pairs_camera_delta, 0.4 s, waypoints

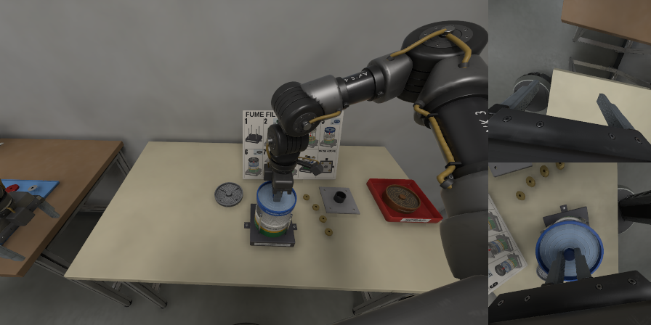R 97 95 581, 0 72 69, -3 69 -72, 19. L -563 195 528, 0 72 70, 5 -69 72, 110. Base. Camera 1520, 0 -72 -69

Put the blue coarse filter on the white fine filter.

R: position x=+0 y=+18 z=+19 grip=-9 | L: position x=+0 y=+0 z=+0 | base forward=+0 left=+0 turn_left=+0.0
